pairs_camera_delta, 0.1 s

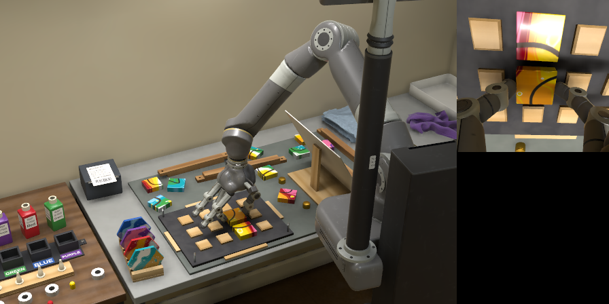R 23 184 2197, -2 85 53, -89 22 -39, 53, tips 0 -35 177, 30 125 157, 0 41 180, -30 125 157. Base. Camera 1363, -1 -85 -52

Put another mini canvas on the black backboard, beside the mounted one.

position x=+0 y=-1 z=-1 rotation rx=+0.1 ry=-0.1 rz=+0.0 grip=+2 thumb thumb_x=+0 thumb_y=-1 thumb_z=+0 index index_x=+0 index_y=+0 index_z=+0 middle middle_x=+0 middle_y=+2 middle_z=+0 ring ring_x=+0 ring_y=+0 ring_z=+0
